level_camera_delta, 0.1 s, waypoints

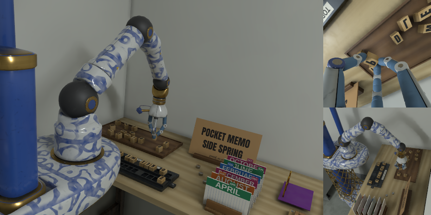R 25 531 1270, -1 100 1, 16 -1 99, 20, tips 0 -34 146, 9 5 147, -9 5 147. Base. Camera 611, 3 30 95, 99 -10 0

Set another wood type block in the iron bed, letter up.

R530500390500510504486t500508498i499495498m500496499 B500500500
